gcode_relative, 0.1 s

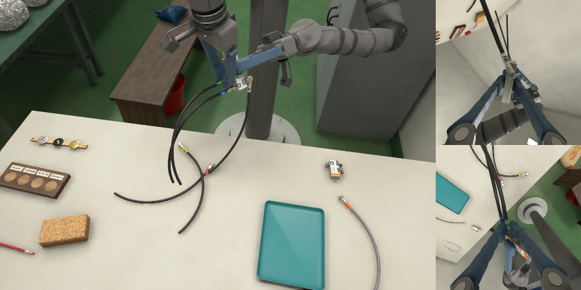R 666 -77 281, -14 12 -98, -65 -76 0, 8. L 627 -57 283, 74 -66 12, 48 65 60, 16. Camera 1228 13 753, -61 -13 -78, -16 99 -4

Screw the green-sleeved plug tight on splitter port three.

T1 G91 G1 X0.0 Y0.0 Z0.0 A0.0 B0.0 C0.0 S22.4
T2 G91 G1 X0.0 Y0.0 Z0.0 A0.0 B0.0 C0.0 S0.2
